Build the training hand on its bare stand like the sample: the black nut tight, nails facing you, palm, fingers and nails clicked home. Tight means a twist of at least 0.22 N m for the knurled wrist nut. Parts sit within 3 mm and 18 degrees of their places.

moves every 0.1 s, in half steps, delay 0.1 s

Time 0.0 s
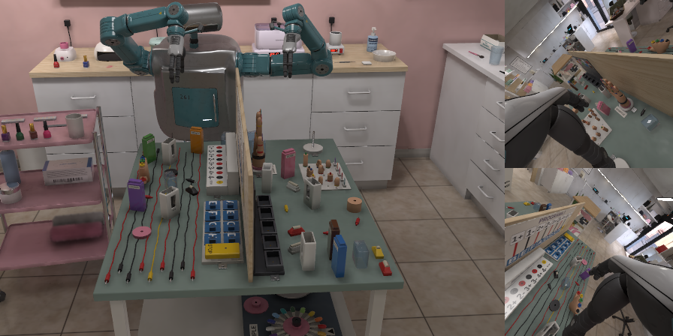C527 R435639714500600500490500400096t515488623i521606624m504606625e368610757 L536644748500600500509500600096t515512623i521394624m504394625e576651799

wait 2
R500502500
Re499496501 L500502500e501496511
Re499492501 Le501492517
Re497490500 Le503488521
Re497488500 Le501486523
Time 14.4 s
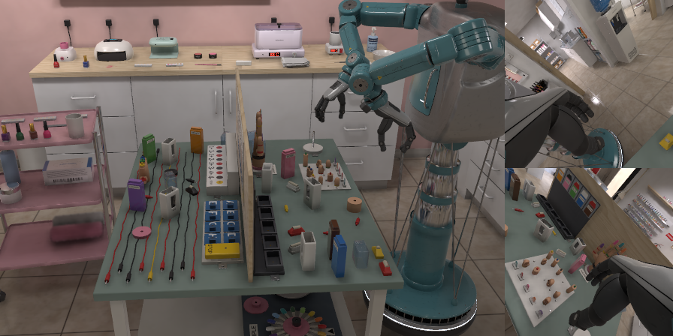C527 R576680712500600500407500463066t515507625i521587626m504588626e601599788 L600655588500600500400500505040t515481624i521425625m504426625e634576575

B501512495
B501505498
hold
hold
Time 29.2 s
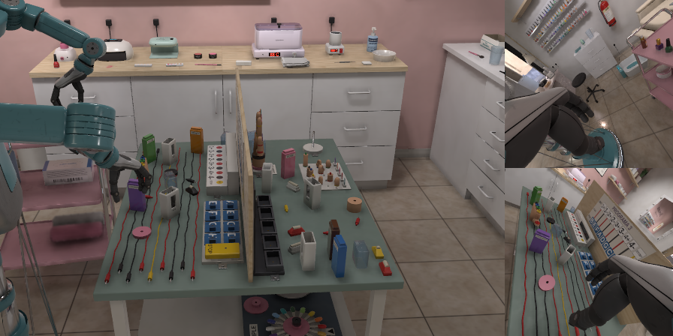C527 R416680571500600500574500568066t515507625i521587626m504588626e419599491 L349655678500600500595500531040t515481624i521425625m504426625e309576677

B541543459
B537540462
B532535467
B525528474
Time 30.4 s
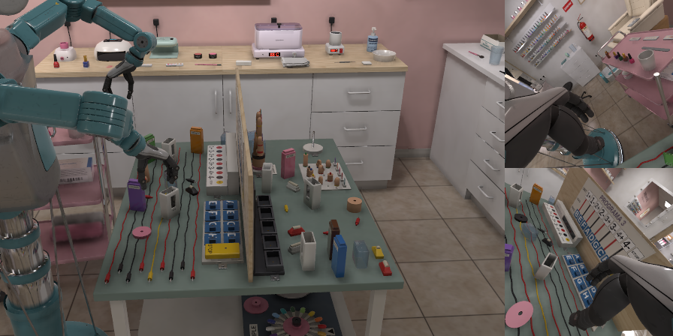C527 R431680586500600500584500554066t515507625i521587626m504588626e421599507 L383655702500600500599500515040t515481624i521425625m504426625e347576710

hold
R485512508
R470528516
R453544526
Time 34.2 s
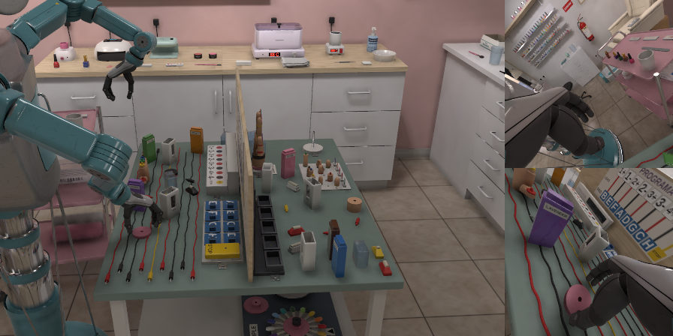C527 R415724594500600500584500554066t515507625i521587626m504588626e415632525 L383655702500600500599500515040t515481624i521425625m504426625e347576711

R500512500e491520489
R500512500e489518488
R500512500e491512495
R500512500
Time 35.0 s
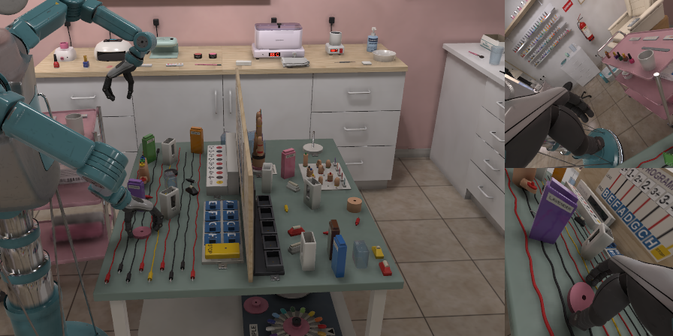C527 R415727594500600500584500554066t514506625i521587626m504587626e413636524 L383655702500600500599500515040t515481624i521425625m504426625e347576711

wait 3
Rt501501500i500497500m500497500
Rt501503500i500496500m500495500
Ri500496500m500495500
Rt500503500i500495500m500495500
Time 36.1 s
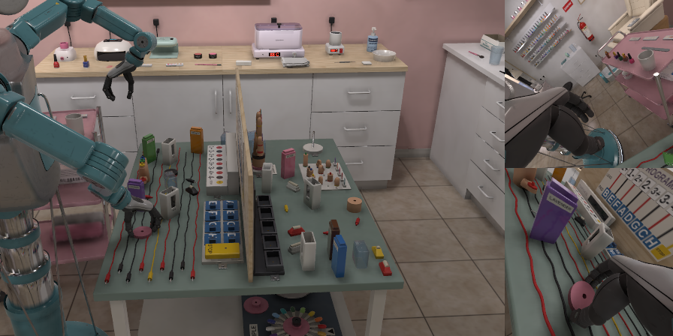C527 R415727594500600500584500554053t515511625i521579626m504579625e413636524 L383655702500600500599500515040t515481624i521425625m504426625e347576711

Rt500499500i500498500m500499500
Rt500504500i500498500
R500502500t500509499i500496499m500499499
Rm500498499
Rt500509499i500494499m500496499
R500502500
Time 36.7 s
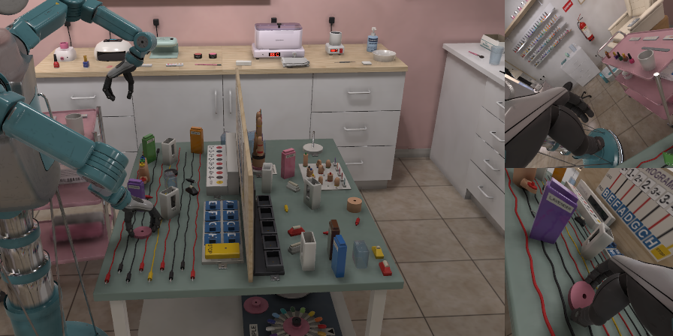C527 R415727594500600500584500554050t515512624i521577625m504577625e413636524 L383655702500600500599500515040t515481624i521425625m504426625e347576711

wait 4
R500486500
R499468499
R500444500
R501428499e523456486
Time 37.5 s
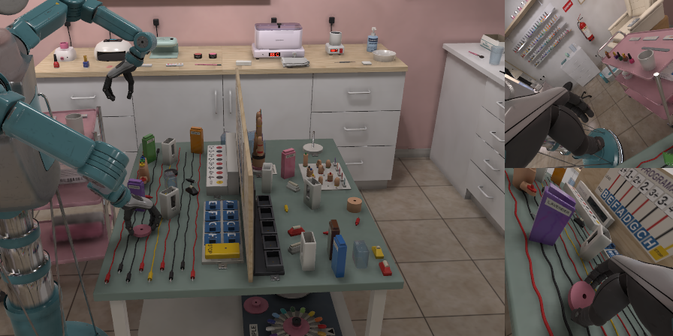C527 R415724594500600500584500554050t515512624i521576625m504577625e413635523 L383655702500600500599500515040t515481624i521425625m504426625e347576711

R503410497e526444483
R504402493500500500500e524438479
R508402475500504500500e519438463
R513410455500510500500e512440447
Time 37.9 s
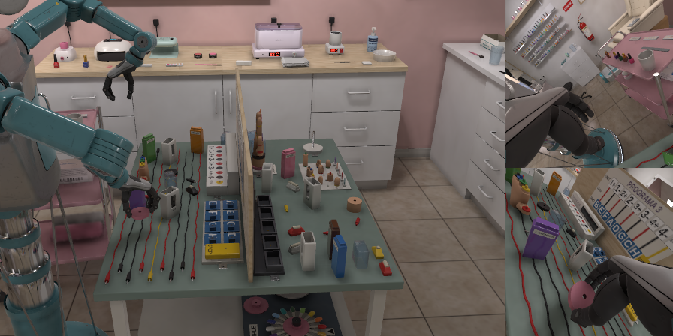C527 R415706593500600500584500554050t515512624i521576625m504577625e418625519 L383655702500600500599500515040t515481624i521425625m504426625e347576711

R521428433500514500500e501448429
R529448416500518500500e490454414
R531462405499520501500e479462409
R532468403499522501500e470466407
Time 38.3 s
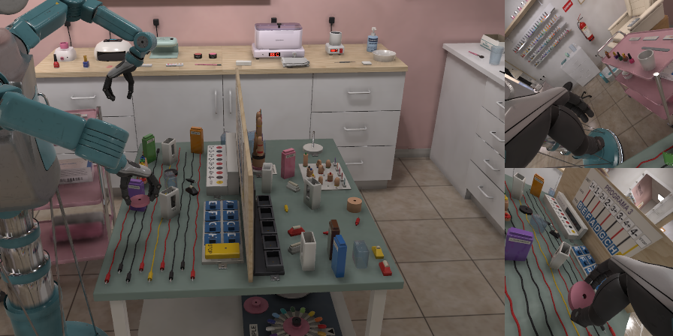C527 R419691580500600501589499546050t515512624i521576625m504577625e419613505 L383655702500600500599500515040t515481624i521425625m504426625e347576711

R532470403500520500500e460466409
R531472405500518500500e453464411
R527474412500516500500t502509500
R524478425500514500500
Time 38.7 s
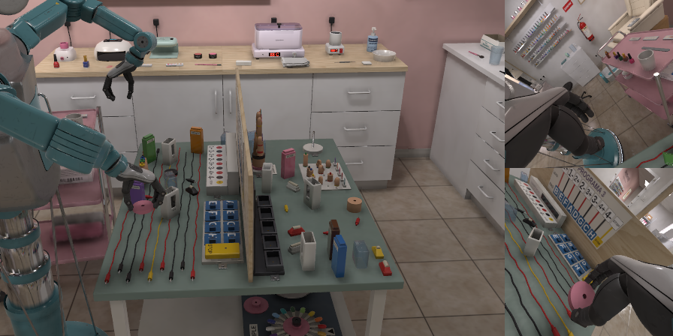C527 R426684560500600501595500532050t515512624i521576625m504577625e411606485 L383655702500600500599500515040t515481624i521425625m504426625e347576711

R519482442499508499500
R514488459497504500500
R509494478
R504498493500502500500t500508499
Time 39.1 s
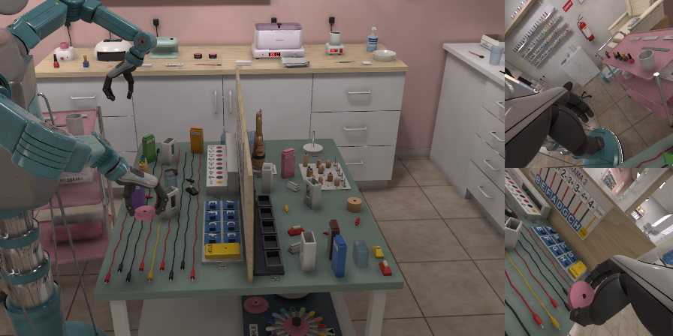C527 R429680547500600500597500526049t516512625i521576625m504576625e401602474 L383655702500600500599500515040t515481624i521425625m504426625e347576711

hold
R500500500
hold
hold
L499500504501498499500
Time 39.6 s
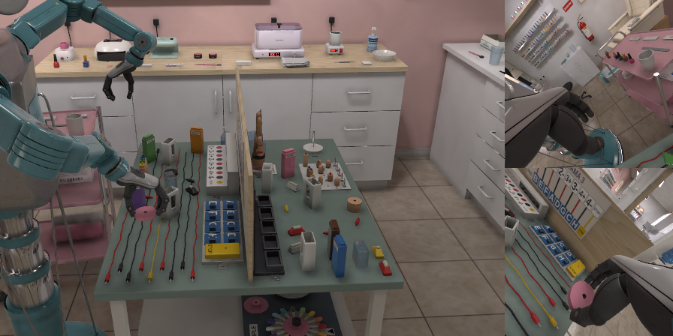C527 R430680546500600500597500525050t516512624i521576625m504576625e401602473 L383655702500600500599500515040t515481624i521425625m504426625e347576711

L497500513504494496500
L496500523507488493500
Rt499509499 L493500532509482490500e478494507
L491502540511478488500e469490508
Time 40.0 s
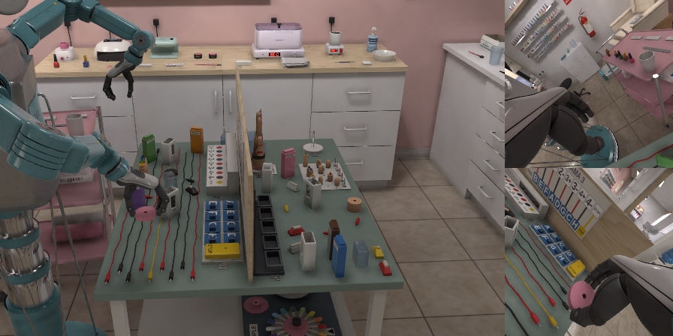C527 R430680546500600500597500525049t516512624i521576625m504576625e401602473 L382655707505600504597495523040t515481624i521425625m504426625e343575712

L489504546513474485500e461494511
L485506553516470482500e450500514
L481508558516466479500e444502515
L478514558514462478500e440506514
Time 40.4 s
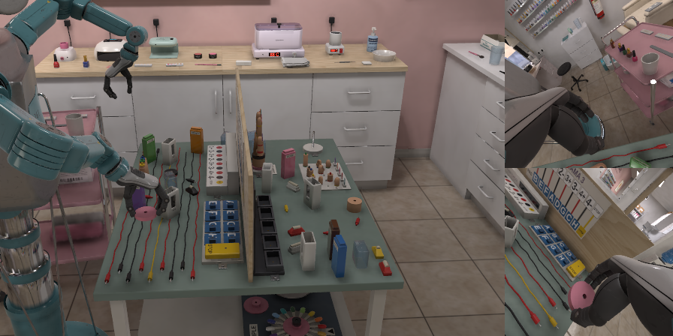C527 R430680546500600500597500525049t515512624i521576625m504576625e401602473 L380656716513598515590482538040t515481624i521425625m504426625e337575714

L477520557514458475500e437514514
L477526557514454475500e433520513
L476534551511454472500e434528511
L481544542507452471500e435540510
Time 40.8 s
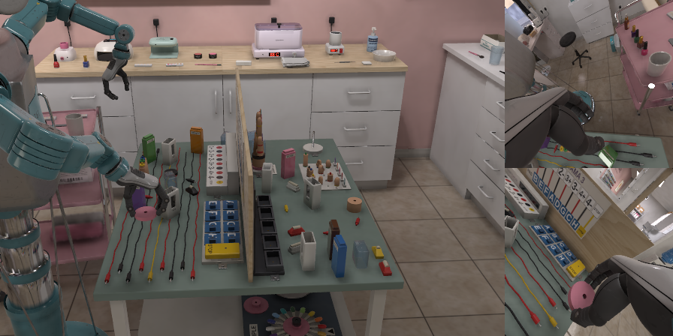C527 R430680546500600500597500525049t515512624i521576625m504576625e401602473 L375661730525592531566460564040t515481624i521425625m504426625e320579717

L488552529504452471500e440552508
L494556519500456473500e445558505
L500558506496462475500e455564500
L505556497490472481500e466568499
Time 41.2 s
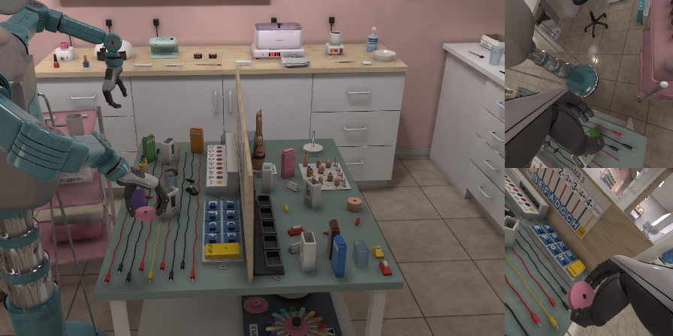C527 R430680546500600500597500525049t515512624i521576625m504576625e401602473 L374671735530587540537451579040t515481624i521425625m504426625e311587718

L512552487486486485500
Re500498500 L516548479485496490500e493570496
L526548467485502492500e507566495
L544544456485508492500e524568494
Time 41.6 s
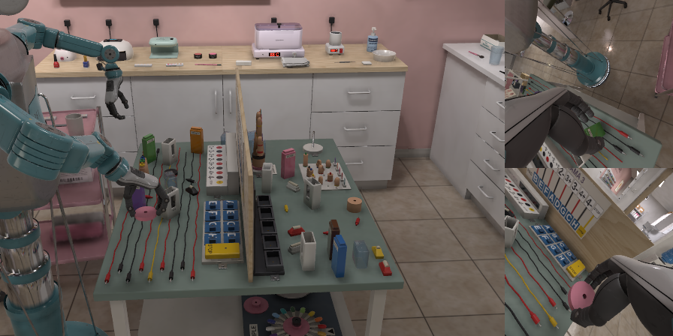C527 R430680546500600500597500525049t515512624i521576625m504576625e401602473 L377682732535587534525456586040t515481624i521425625m504426625e306603718

L556542446485512492500e538568493
L568532438485516492500e548562491
L579524431488520492500e560554489
L588514428491524492500e570544487
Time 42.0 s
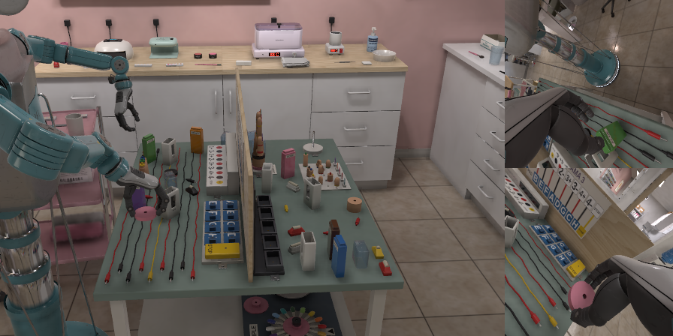C527 R430680546500600500597500525049t515512624i521576625m504576625e401602473 L390690719542588521531464588040t515481624i521425625m504426625e313616717

L589504424495528493500e577534485
L583498418496532496500e583522485
L563496414496538504500e583508485
L536498411497544513500e578498484
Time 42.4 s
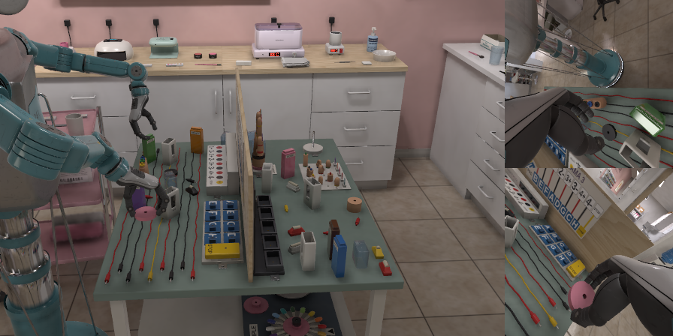C527 R430680546500600500597500525049t515512624i521576625m504576625e401602473 L407691702548587507548467581040t515481624i521425625m504426625e329624714

L511500419500546518500e573488484
L494498431500546521500e564482485
L485494447501544523500e561478485
L485490463503540524500e557474484
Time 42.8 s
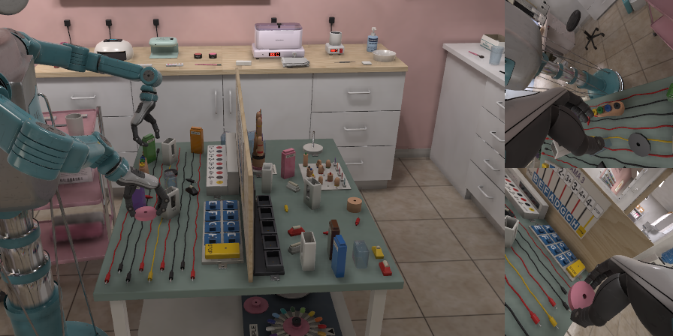C527 R430680546500600500597500525049t515512624i521576625m504576625e401602473 L409691685536593493576475560040t515481624i521425625m504426625e344622710

L486486474507538522500e554470484
L486482482508534521500e549468484
L485480492510530519500e542468486
Rt501509500 L487478502508526518500e536468486
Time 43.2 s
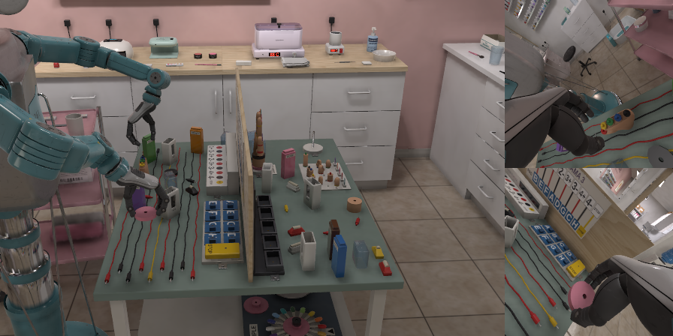C527 R430680546500600500597500525049t515512624i521576625m504576625e401602473 L405688680519598491592486537040t515481624i521425625m504426625e355616707

L489478506510522516500e532470488
L491478508508518515500e529472488
L492480509509516514500e523476489
L495482509509514511500e521478489
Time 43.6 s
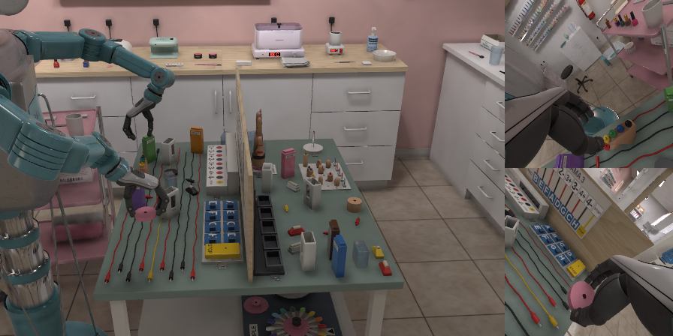C527 R430680546500600500597500525049t515512625i521576625m504576625e401602473 L402683682506600495598495522040t515481624i521425625m504426625e361610705

L495486509506510508500e515482492
L496488507505506507500
L499492504
L499496501501502501500
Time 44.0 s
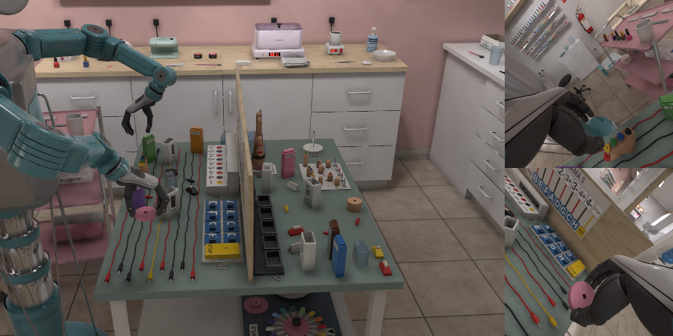C527 R430680546500600500597500525049t515512625i521576625m504576625e401602473 L401680684500600500599500515040t515481624i521425625m504426625e365606703

hold
hold
L500504500
L500524500
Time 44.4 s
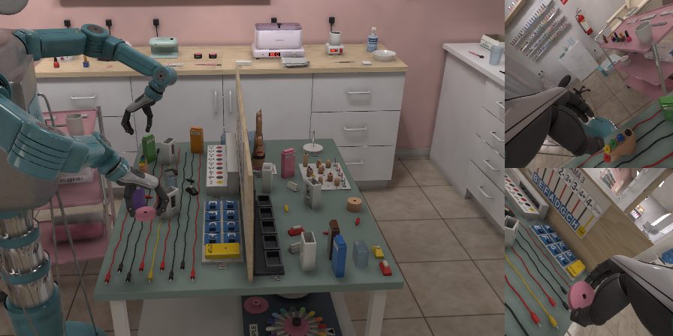C527 R430680546500600500597500525049t515512625i521576625m504576625e401602473 L401680684500600500599500514040t515481624i521425625m504426625e365605703

L500546500
L500566503
L501574501
L500566500e514530481
